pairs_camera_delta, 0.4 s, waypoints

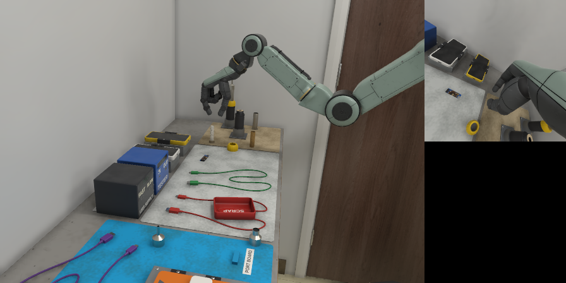R 9 -108 1206, -3 94 34, -93 -15 33, 11, tips 20 34 148, 21 76 149, 8 53 89, -13 49 79. Camera 461, 4 -94 -35

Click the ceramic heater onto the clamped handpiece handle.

position x=-7 y=+11 z=+75 rotation rx=+0.3 ry=+0.4 rz=+0.6 grip=+5 thumb thumb_x=-1 thumb_y=-3 thumb_z=+1 index index_x=+0 index_y=+5 index_z=+1 middle middle_x=+0 middle_y=+0 middle_z=+1 ring ring_x=+0 ring_y=+0 ring_z=+1
